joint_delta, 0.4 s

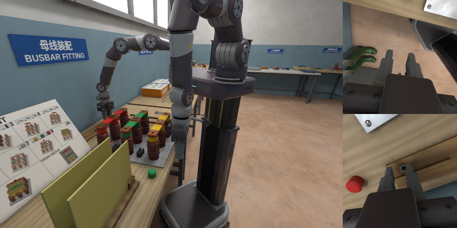R joints 29 75 10 71 1 24 -147, 466 -411 899, 1 0 -100, 89 46 1, 24. L joints 8 33 40 111 4 -4 -56, 324 226 983, 0 1 -100, -70 -72 0, 27. Torso joints 910. Base. Camera 618 631 1351, -49 -78 -39, -85 53 1

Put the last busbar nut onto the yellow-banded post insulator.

R496513497487500504509500 B500500500
